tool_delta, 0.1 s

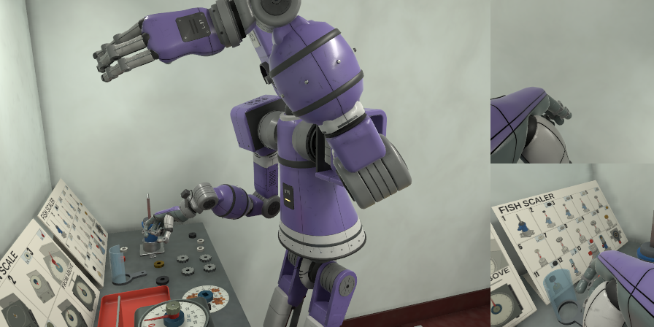R -303 506 1056, -43 72 -55, -79 0 62, 32, tips 16 15 108, 16 79 109, 6 44 74, -10 40 66. L -165 -28 577, -69 40 60, 64 -3 76, 96, tips 15 12 123, 21 -106 124, 4 -106 125, -13 -107 122. Base. Camera 648, 0 24 97, 100 1 0

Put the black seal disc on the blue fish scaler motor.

R496499504500500500501t500500500i500500500m500500501r500500500 L500499500 B500500500
